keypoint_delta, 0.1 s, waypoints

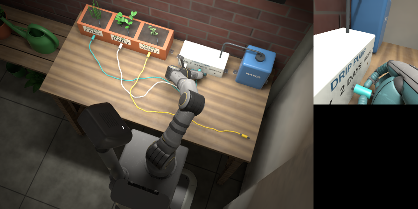R 200 1691 868, 20 80 56, 94 0 -34, 8, tips 13 25 90, 15 52 93, 6 38 52. Base. Camera 2570, -1 93 38, 100 1 0

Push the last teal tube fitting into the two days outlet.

R495501488496501501505501498t500498500i500503500m500500500 B500499500
